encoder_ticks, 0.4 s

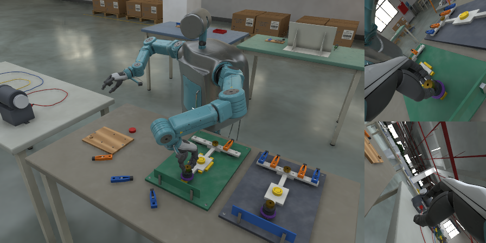R joints 74 81 -87 134 -17 -45 80, 536 -292 107, 70 -8 -71, 68 37 63, 29, tips 15 17 124, 15 77 125, 6 44 74. L joints 112 59 -113 67 115 -114 -157, 431 474 76, 0 0 -100, 96 27 0, 20, tips 16 -29 124, 24 -64 126, 6 -64 125. Torso joints 243. Base. Camera 834 1166 748, -41 -76 -51, -88 47 2
2889,2966,1063,3568,1851,1538,2954,29,15,17,124,15,77,125,6,44,74,3322,2724,757,2815,3351,746,262,20,16,-29,124,24,-64,126,6,-64,125,243,0,0,2048

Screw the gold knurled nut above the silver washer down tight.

2890,2968,1064,3570,1853,1538,2953,29,15,17,124,15,77,126,6,44,73,3311,2775,786,2774,3458,805,494,25,16,-26,124,24,-67,126,6,-68,125,242,0,0,2048
